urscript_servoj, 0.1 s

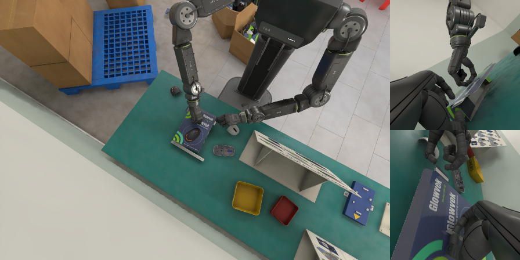R joints 93 32 -144 87 -18 -7 93, 569 -174 823, 31 -15 -94, 45 89 1, 0, tips 14 33 89, 16 41 90, 5 38 53, -9 36 47, -18 35 43. L joints 22 20 -56 83 -5 3 34, 509 -62 823, 46 -54 -71, -46 54 -71, 13, tips 15 -22 90, 14 -57 91, 6 -37 63, -8 -34 56, -18 -33 50. Torso joints 765. Base. Camera 868 10 1776, -26 -16 -95, -51 86 -1
servoj([1.6312, 0.5643, -2.5142, 1.5185, -0.3097, -0.1295, 1.6238]) # right
rq_move(255) # right
set_thumb([0.014, 0.033, 0.089]) # right
set_index([0.016, 0.041, 0.090]) # right
set_middle([0.005, 0.038, 0.053]) # right
set_ring([-0.009, 0.036, 0.047]) # right
set_little([-0.018, 0.035, 0.043]) # right
servoj([0.3761, 0.3507, -0.9849, 1.4407, -0.0872, 0.0458, 0.5957]) # left
rq_move(215) # left
set_thumb([0.015, -0.022, 0.090]) # left
set_index([0.014, -0.057, 0.091]) # left
set_middle([0.006, -0.037, 0.063]) # left
set_ring([-0.008, -0.034, 0.056]) # left
set_little([-0.018, -0.033, 0.050]) # left
set_torso([0.765])
set_base([0.000, 0.000, 0.0000])

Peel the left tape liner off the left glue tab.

servoj([1.6066, 0.5577, -2.5070, 1.4983, -0.3145, -0.1259, 1.6226]) # right
set_thumb([0.015, 0.042, 0.086]) # right
set_index([0.018, 0.034, 0.086]) # right
set_ring([-0.009, 0.037, 0.047]) # right
servoj([0.3969, 0.3093, -0.9915, 1.3953, -0.0890, 0.0443, 0.5923]) # left
set_ring([-0.008, -0.034, 0.055]) # left
set_base([0.000, 0.000, 0.0003])
